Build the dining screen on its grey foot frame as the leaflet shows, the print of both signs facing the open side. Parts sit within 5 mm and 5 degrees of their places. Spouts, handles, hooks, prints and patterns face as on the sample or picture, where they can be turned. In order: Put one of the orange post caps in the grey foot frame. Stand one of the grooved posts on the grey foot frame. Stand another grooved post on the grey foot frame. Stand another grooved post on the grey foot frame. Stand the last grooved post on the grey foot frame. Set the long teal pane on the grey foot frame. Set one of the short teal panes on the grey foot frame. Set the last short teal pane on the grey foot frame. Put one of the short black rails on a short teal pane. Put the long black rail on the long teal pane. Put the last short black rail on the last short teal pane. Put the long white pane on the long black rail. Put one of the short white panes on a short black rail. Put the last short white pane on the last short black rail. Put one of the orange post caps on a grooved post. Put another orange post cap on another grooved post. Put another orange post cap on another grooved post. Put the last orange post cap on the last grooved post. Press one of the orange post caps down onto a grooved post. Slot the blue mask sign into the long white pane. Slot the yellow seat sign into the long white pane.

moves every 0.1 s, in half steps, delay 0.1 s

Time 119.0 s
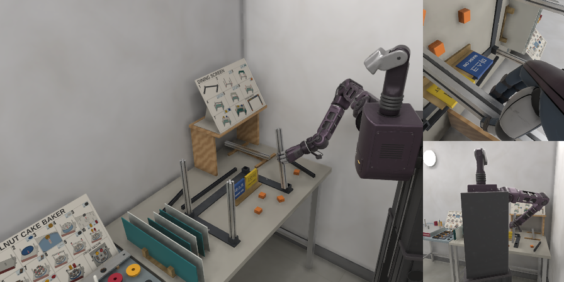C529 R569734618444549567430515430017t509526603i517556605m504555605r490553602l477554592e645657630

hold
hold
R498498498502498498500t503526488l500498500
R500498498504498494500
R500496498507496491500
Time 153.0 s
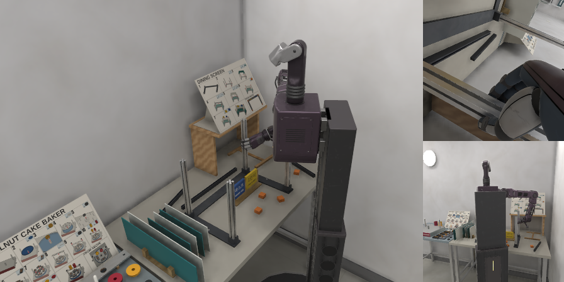C529 R528740662427541554444508418017t512525604i517554605m503554604r490553602l476552591e581651664

hold
hold
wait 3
R498498498
hold
hold
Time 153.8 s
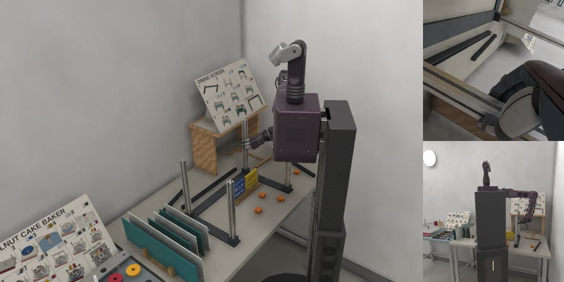C529 R528740662427541554444508418017t512525604i517554605m503554604r490553602l476551591e581652664

hold
R498500498
R498504498
R498508498
R500510500498502500500
R500510500
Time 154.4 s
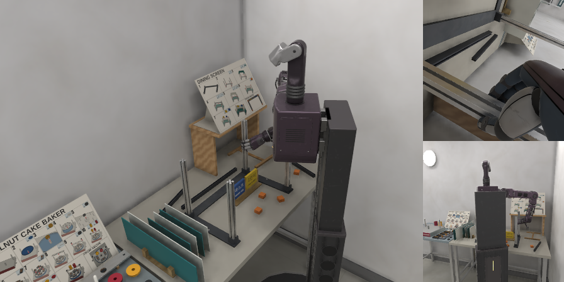C529 R528741662427541554444508418017t512525604i517554605m503554604r490553602l476551591e581653664

R500510498
R498510498
hold
R498500498500500500500
R500498500500500498500
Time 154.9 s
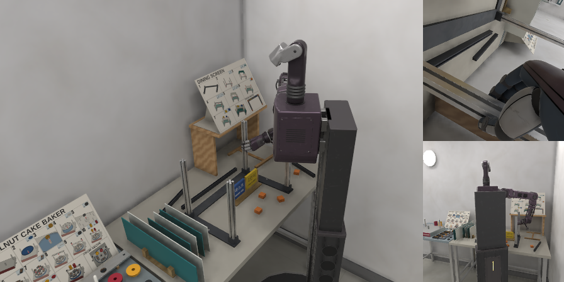C529 R528743663427541555443507418017t511525604i517554605m503554604r489553602l476552591e582655663

hold
R500500498
hold
hold
Rt502527489i500487495
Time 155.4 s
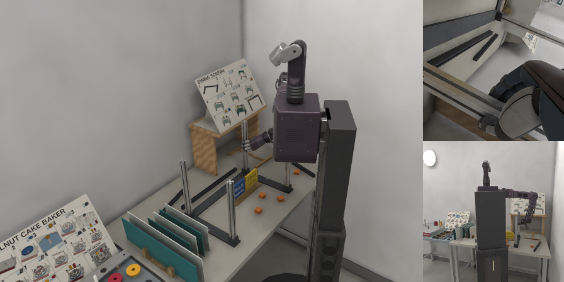C529 R528743663427542555443507418017t512525604i517554605m503554604r489553602l476551591e582654663

Rt500513496i500494498m500496499r500499500l500499500
Rt500499500i500501500m500501500r500501500l500501500
Rt500498500i500502500m500502500r500503500l500503500
Rt500496500i500504500m500504500r500505500l499504500
Rt500491500i500509500m500510500r500509500l500511500
Rm500508500r500508500l500511500
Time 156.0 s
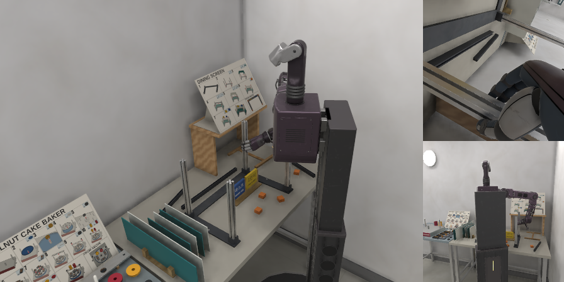C529 R528743663427542555443507418024t512521604i517558605m503557605r489557602l476555591e582655663

Rt501495500i501504500
Rt501499500l501504500
Rr500501500
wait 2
R507496491
R519490481
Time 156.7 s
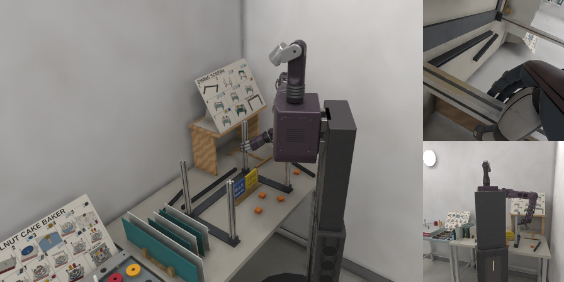C529 R528743663427542555443507418036t513515604i518563605m503564605r489564602l477566591e582655663

R535482461
R542478443
R509486429498504498500
R464500426496508494500
R423504442489516491500
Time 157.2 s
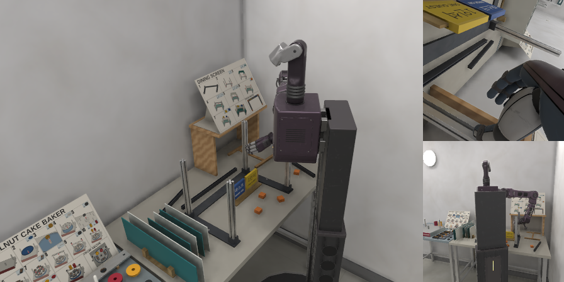C529 R533739651429543555441507419036t513515604i518563605m503564605r489564602l477566591e582652664

R411500463483522485500
R408492479479526482500
R413488485477526482500
R417486490477528482500
R419486492477528482500
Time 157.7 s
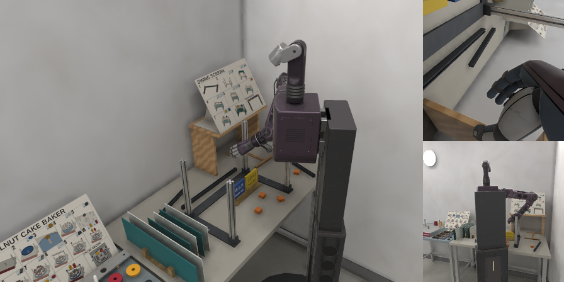C529 R515739645444558560429505430036t513515604i518563605m503564605r489564602l477566591e580656664

R419486494477528482500
R421486494477528482500
R421482494476526480500
R423476492474524480500
R425468490473522482500
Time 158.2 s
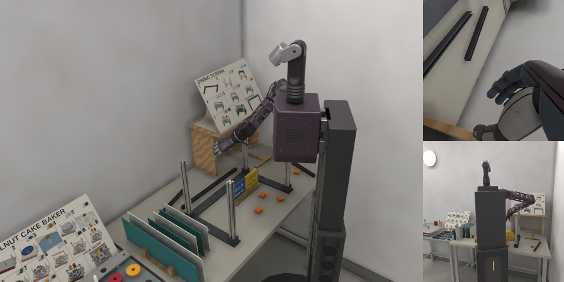C529 R494736644471578556414505449036t513515604i518563605m503564605r489564602l477566591e575664663

R429462487471522482500
R431454487469518482500
R433446485467516482500
R439438483465512485500
R444432480465510487500
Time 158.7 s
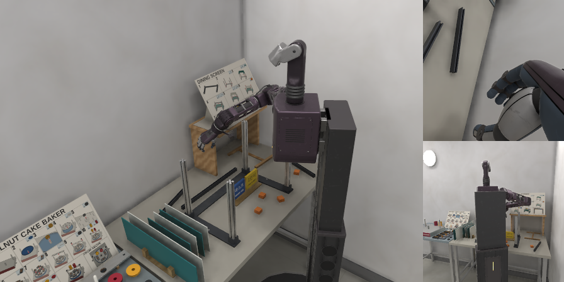C529 R477725640491593536408506462036t513515604i518563605m503564605r489564602l477566591e563669662

R448426480463508489500
R448424480461508489500
R450422480461506489500
R452422480461504491500
R456428481465504491500
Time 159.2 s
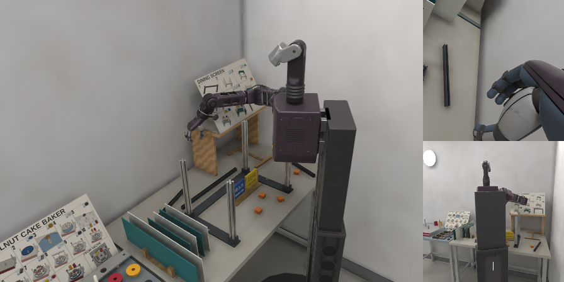C529 R466709636501600509406504465036t513515604i518563605m503564605r489564602l477566591e550669660

R461436483469504492500
R471452486477504494500
R483468489486502497500
R494484494492502499500
R498494496
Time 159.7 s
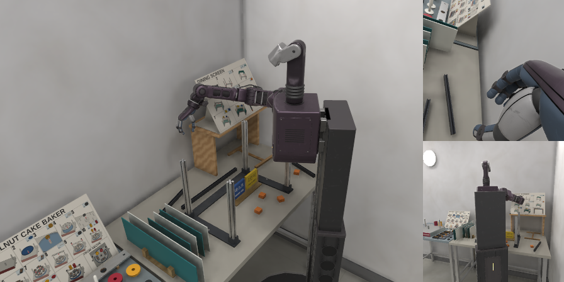C529 R458696632507599485406502467036t513515604i518563605m503564605r489564602l477566591e540668657

hold
hold
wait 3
R504500498
hold
R504498498
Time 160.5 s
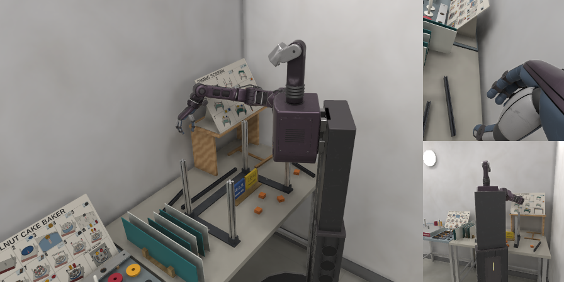C529 R457695632507598484405501468036t513515604i518563605m503564605r489564602l477566591e539668657

hold
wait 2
B500502503
B501509513
B502519528
B503529543
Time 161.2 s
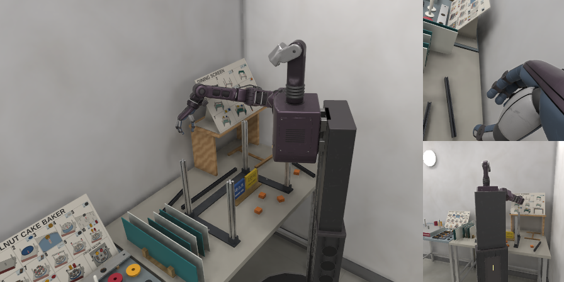C529 R456695630507598484406501466036t513515604i518563605m503564605r489564602l477566591e538668655

B504537556
B504544565
B504549571
B504551575
B503550575
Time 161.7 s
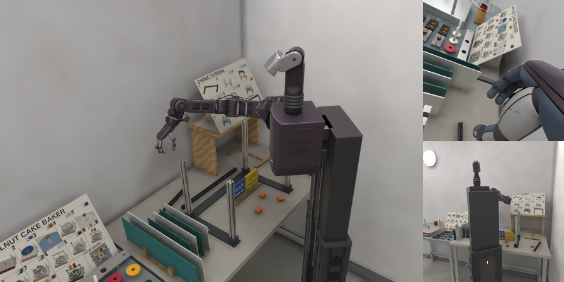C529 R436695583510598486415501448036t513515604i518563605m503564605r489564602l477566591e511668625

B503548573
B503544565
B504538556
B503529543
B502520531
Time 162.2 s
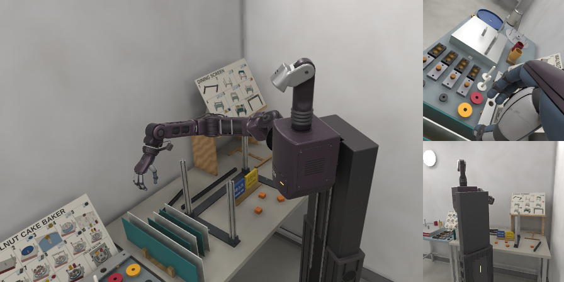C529 R426695523514598489430502428036t513515604i518563605m503564605r489564602l477566591e488668584

B501510515
hold
hold
hold
hold
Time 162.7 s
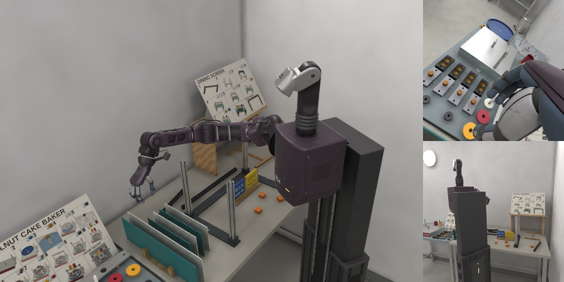C529 R426695510514598490434501425036t513515604i518563605m503564605r489564602l477566591e484668573

hold
hold
hold
hold
R502500498
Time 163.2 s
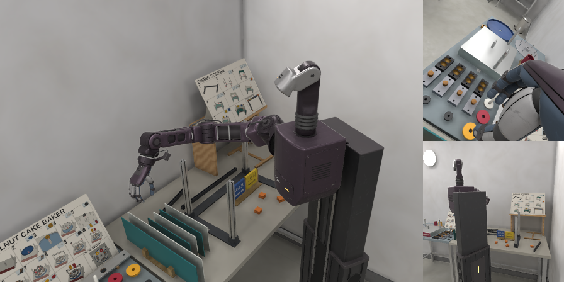C529 R426695510514598490435501424036t513515604i518563605m503564605r489564602l477566591e484668573

R504506494500498500500
R503522486498496498500e498500498
R502544478496494496500e496496496
R502564474496494496500e494494494
R504582474496494496500e496498494
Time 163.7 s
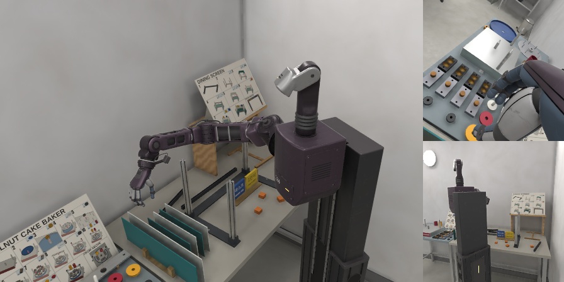C529 R426699508516598489436501423036t513515604i518563605m503564605r489564602l477566591e484668572

R504596480496496496500e495502492
R505606490e495500492
R504606504500504500500e496496494
R501600518502506504500e496496496
R500588528504508506500e498498498
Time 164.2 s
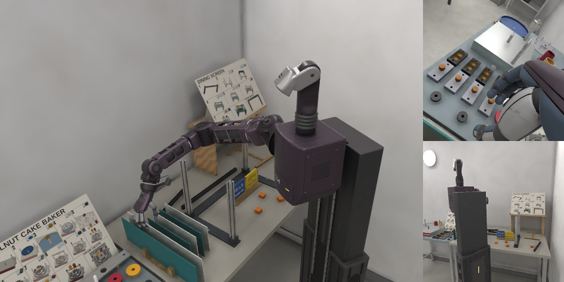C529 R427723504519597486438501421036t513515604i518563605m503564605r489564602l477566591e482668570

R500572532506508506500e498500498
R500552528506506506500e500500500
R501530518e498498500
hold
hold
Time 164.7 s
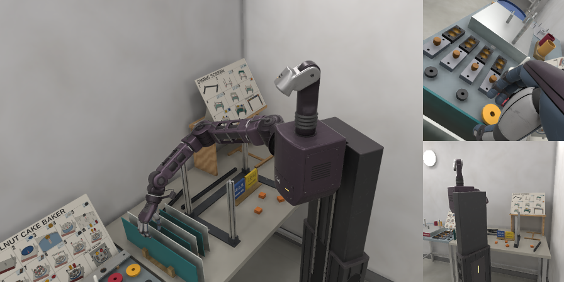C529 R426739511514598489434501425036t513515604i518563605m503564605r489564602l477566591e482667570

R502498498
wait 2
Rt500512500i500489500m500489500r500489500l500488500
hold
Rt500505500i500495500m500495501r500495500l500495500
Rt501508498i499496499m500499500r500497500l500497500
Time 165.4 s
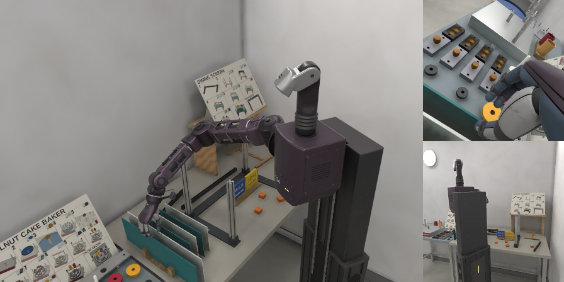C529 R426740511514598490434501425020t513523604i518555605m503556605r489556602l477557592e481667570

Rt500502500i500498500m500498500
Rt501508498i500495499m500497499l500498500
Rt502517494i500490497m501494498
Rt500502500i500499500m500499500
Rt500507498i500496499m500498500
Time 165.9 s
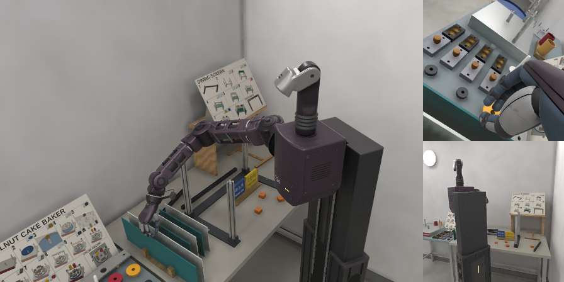C529 R426740511514598490434501425009t513530603i518550604m503553605r489553602l477554592e481667570

Rt498490504i500505502m500501502
Rm500501501
hold
R502502500
R502510500500502500500
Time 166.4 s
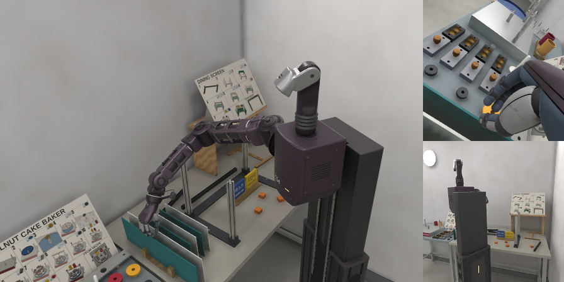C529 R426740511514598490434501425011t512528605i518552605m503552605r489553602l477554592e481667570

R502524498
R502536498502502500500
R502542498
R502536498
R502530498
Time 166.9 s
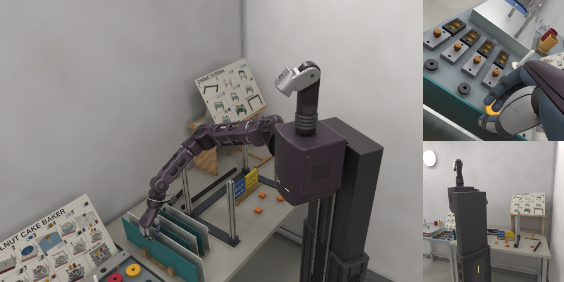C529 R426746511514598490433502425012t512527605i518552605m503552605r489553602l477554592e481671567

R502524498
R502516500
hold
hold
hold
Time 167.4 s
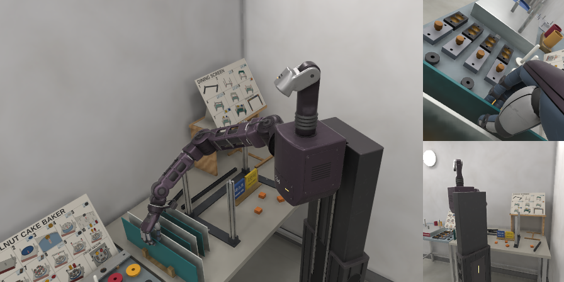C529 R426752511514598490433502425012t512527605i518552605m503552605r489553602l477554592e481675565

hold
hold
R502496498
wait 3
Rt501507500i500495500m500495500r500495500l500495500
hold
Rt500507500i500494500m500495500r500495500l500495500
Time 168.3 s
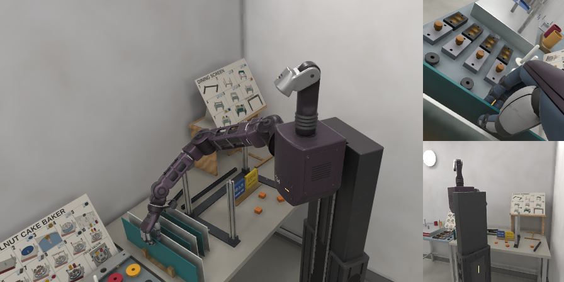C529 R426751511514598490433502425010t512528605i518551606m503551605r489552602l477553592e481674565

Rt500505500i500494500m500494500r500495500l500495500
Rt500502500m500494500r500495500l500495500
Rt501514495i499493497m500497498r500493500l500494500
Rt503527487i499489494m500496496r500495500
Rt505536479i499485491m501494495r501495498
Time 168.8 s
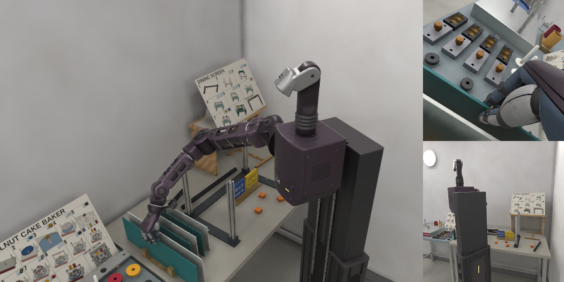C529 R426751511514598490433502425000t512532606i518544606m503545606r489545603l476545592e481674565

Rt505534480i499485492m501493496r502493497l501497499
R502498498500500500500t505533481
R502496498500496500500l502496499
R502492496500492498500r501493497l502497499
R502484496498484498500
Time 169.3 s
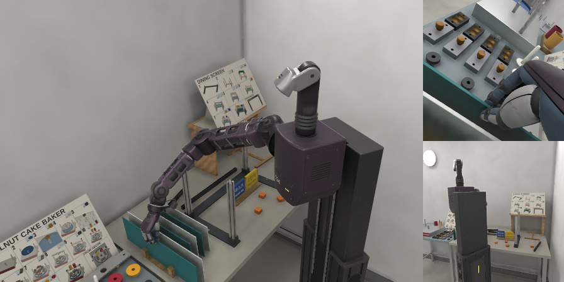C529 R426751511514599491434502425000t513534605i517545605m504545605r489545603l476544592e481675565

R502478496498478500500
R502468498500478500500
R502454498500480500500
R502436500500486500500t503531482i499482492l500499500
R504428500e496458520
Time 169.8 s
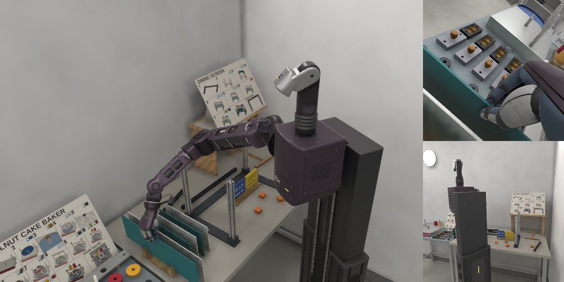C529 R426746511516598493448502415000t514535604i517547605m504545605r489542603l478541591e481674565

R504422500
R502420498i498480490m500494497l500501500
R502422498
R502420498
R504420500
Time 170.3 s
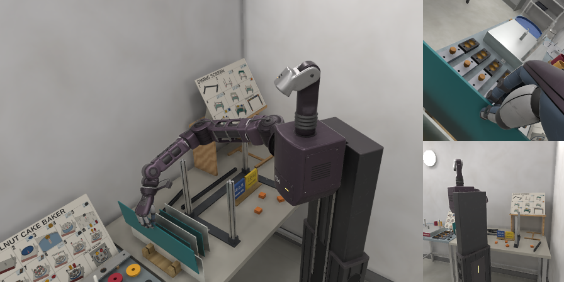C529 R426728511516598493451502413000t514536604i519547606m504545605r489542602l477541592e481664570

R504424498
R502438498
R502454498
R502474498t501530482l500499500
hold
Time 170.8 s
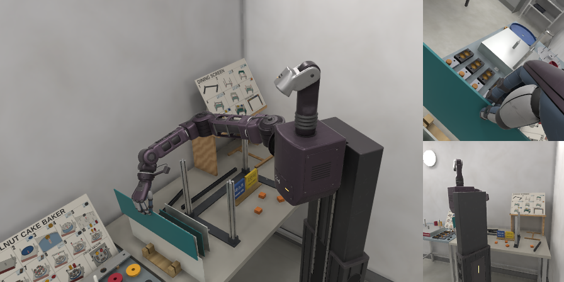C529 R426712511516598493451502413000t514536604i519547606m503545605r489542602l477542592e481658573

hold
hold
hold
hold
hold
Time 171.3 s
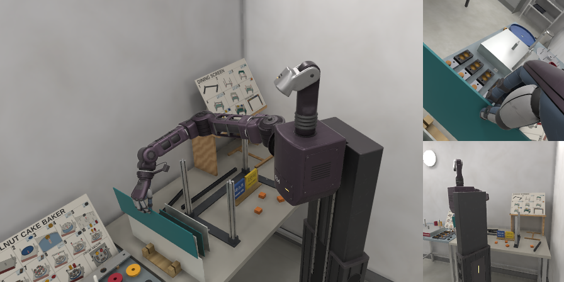C529 R426711511517598493451502413000t514536604i519547606m503545605r489542602l477541592e481657573

R506498498
Rt500530483r501495497l500501500
hold
R502496500
hold
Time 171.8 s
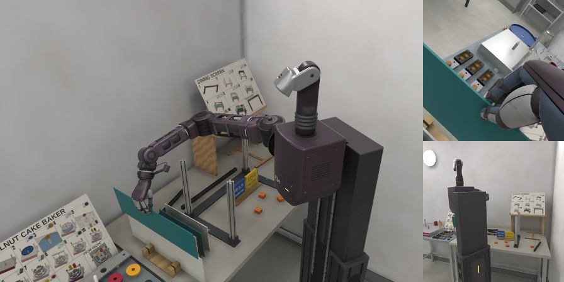C529 R426711511517598493451502413000t514536604i519547606m503545605r489542602l477541592e481657573

R504490498500502500500
R506478496500504500500
R505456492500510502500e507478512
R507430487500518504500t500530483m500495498l500499500e507464515
R509406483498524506500e509454519
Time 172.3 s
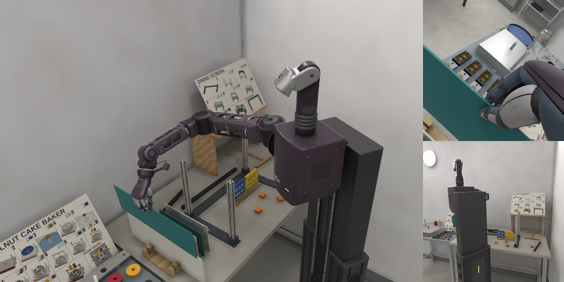C529 R426709511517598493449502414000t514535604i519547606m503545605r489542602l477542592e482656574

R513394483498526506500
R513386481498528504500
R511382481498530504500
R510382479498530506500
R510382479498530506500
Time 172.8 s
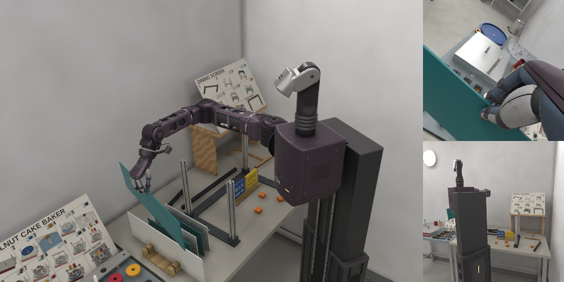C529 R428683506510599489430499428000t514535604i519547606m503545605r489542602l477541592e484645577

R510386479498528506500
R511394481498528504500
R509414485500522504500e495460486
R507438489500516502500e497468490
R506466494500508502500
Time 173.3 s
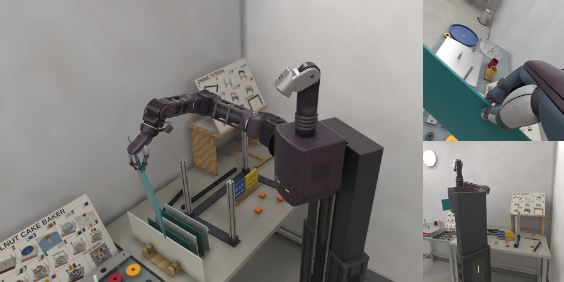C529 R429657502502599486416494447000t514535604i519547606m503545605r489542602l477541592e483635575

R504486496
Rt499530483l500501500
hold
hold
hold
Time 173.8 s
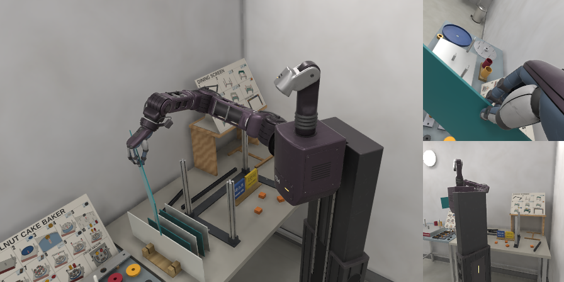C529 R429653502501599486414494450000t514535604i519547606m503545605r489542602l477541592e483633574

B500501495
B500502487
B500503477
B499505468
B499507459
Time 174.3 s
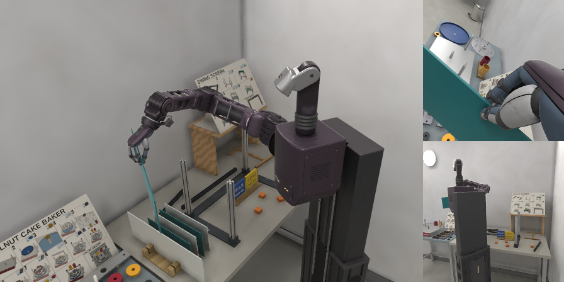C529 R430653506501599486412494452000t513535604i519547606m503545605r489542602l477542592e486633576

Rt499530483i497480489l500499500 B499508451
B499509443
B499511436
B499512430
B500512425
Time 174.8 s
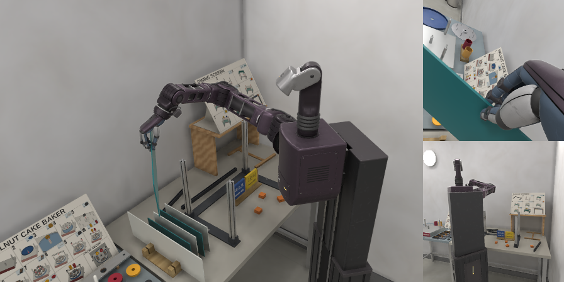C529 R436653528498599486405494470000t513535604i519546605m503545605r489542602l477541592e504633587

B500513420
B499513418
B499514416
B499513416
B499514416
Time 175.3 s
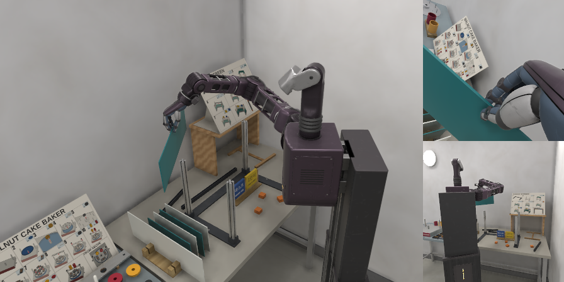C529 R451653556495599487400494495000t513535604i519546605m503545605r489542602l477541592e535633596

B499513418
Rt498529484l500501500 B499513421
B499512425
B499512429
B500511435
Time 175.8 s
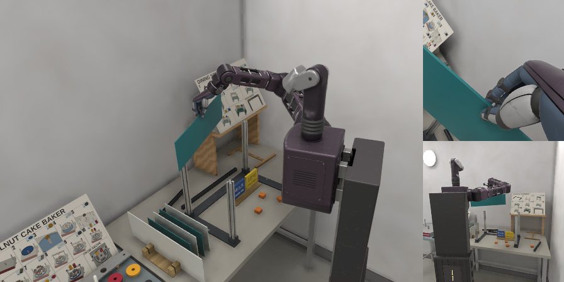C529 R480653585491599490404494527000t513535604i519546605m503545605r489542602l477542592e569633596

B500510441
B499508448
B499507457
B499505466
B500504475
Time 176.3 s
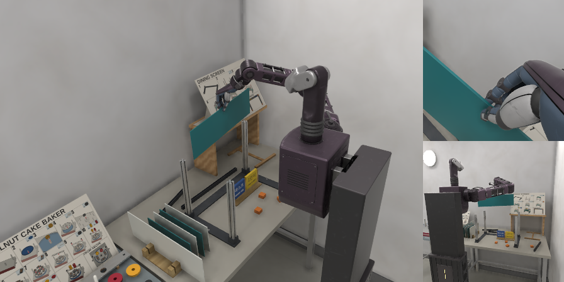C529 R502653597489599492412494546000t513535605i519546605m503545605r489542602l477542592e591633590

B500502485
hold
hold
hold
hold
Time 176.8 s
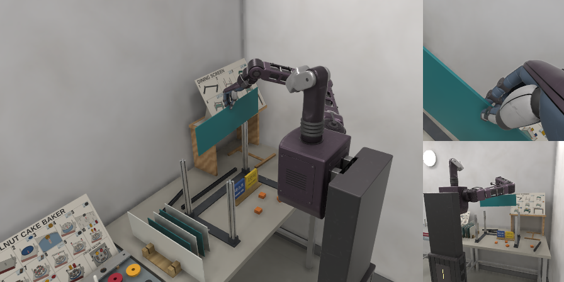C529 R508653600488599492414494551000t513535605i519546605m503545605r489542602l477542592e597633588

R500498496
R494500500r502494497l501499500
R485506509
R472516526
R461526541502498500500
